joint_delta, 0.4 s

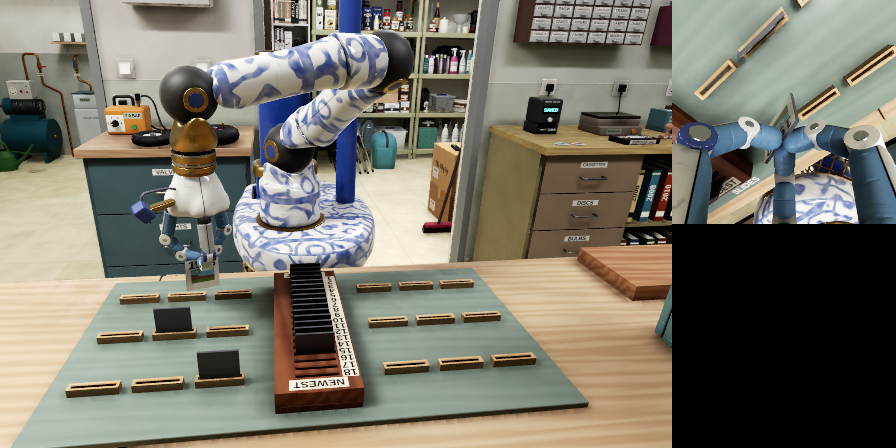R joints -39 55 -92 112 53 79 91, 420 -156 92, -5 -3 -100, -94 -33 6, 1, tips 0 -11 132, 6 5 132, -7 4 132. Torso joints 509. Base. Camera 1072 -52 414, -92 15 -37, 15 99 2

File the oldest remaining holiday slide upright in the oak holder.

R433412548427431453191499t500507496i492494494m508495493 B500500500
